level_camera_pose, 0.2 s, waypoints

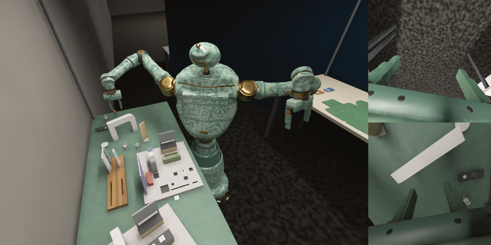R -512 686 1074, 0 100 0, -95 0 -30, 52. L 503 541 660, 11 97 -23, 91 0 42, 110. Base. Camera 908, -3 62 79, 100 5 0
R372671518500600500405500470052 L626635415511597477591500542110 B500500500

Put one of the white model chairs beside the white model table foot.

R372672519500600500405500470052 L626635415511597476591500541110 B483490500
